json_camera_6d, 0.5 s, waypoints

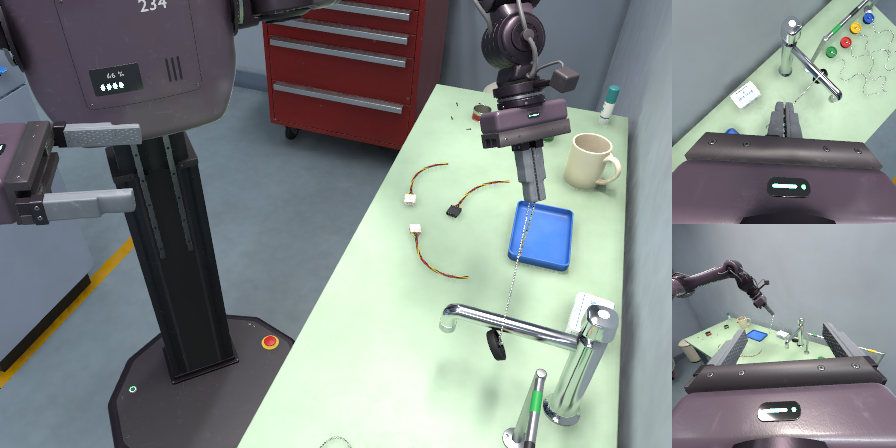R -207 -58 583, 98 -8 19, 20 61 -76, 110. L 277 -44 830, 19 97 15, -94 22 -26, 2. Camera 784, 0 -76 -66
{"right": {"position": [-0.207, -0.058, 0.583], "rotation": [0.060, -0.786, -0.615, 0.199, 0.613, -0.764], "gripper": 0.110}, "left": {"position": [0.277, -0.044, 0.830], "rotation": [0.280, 0.091, -0.956, -0.941, 0.222, -0.255], "gripper": 0.002}}

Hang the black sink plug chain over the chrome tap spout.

{"right": {"position": [-0.208, -0.057, 0.582], "rotation": [0.059, -0.786, -0.615, 0.199, 0.613, -0.765], "gripper": 0.110}, "left": {"position": [0.214, 0.067, 0.719], "rotation": [0.280, 0.092, -0.956, -0.941, 0.223, -0.255], "gripper": 0.000}}
